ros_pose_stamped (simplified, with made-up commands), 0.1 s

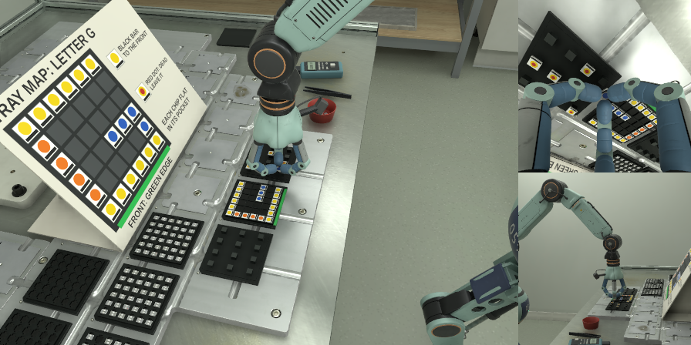R 492 -151 25, 0 -1 -100, 5 100 -1, 9, tips 0 -13 133, 11 6 133, -11 6 133. Base. Camera 508 445 606, 3 -71 -70, -100 1 -5
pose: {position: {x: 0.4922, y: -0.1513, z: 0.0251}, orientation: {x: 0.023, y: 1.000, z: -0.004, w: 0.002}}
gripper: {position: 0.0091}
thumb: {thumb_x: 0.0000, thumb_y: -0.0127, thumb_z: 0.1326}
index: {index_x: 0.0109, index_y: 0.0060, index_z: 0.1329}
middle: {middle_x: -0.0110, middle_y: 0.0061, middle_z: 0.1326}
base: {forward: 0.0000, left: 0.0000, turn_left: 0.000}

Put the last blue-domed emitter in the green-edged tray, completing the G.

pose: {position: {x: 0.4971, y: -0.1407, z: 0.0249}, orientation: {x: 0.234, y: 0.972, z: -0.001, w: 0.003}}
gripper: {position: 0.0000}
thumb: {thumb_x: 0.0000, thumb_y: -0.0091, thumb_z: 0.1306}
index: {index_x: 0.0060, index_y: 0.0034, index_z: 0.1296}
middle: {middle_x: -0.0060, middle_y: 0.0034, middle_z: 0.1292}
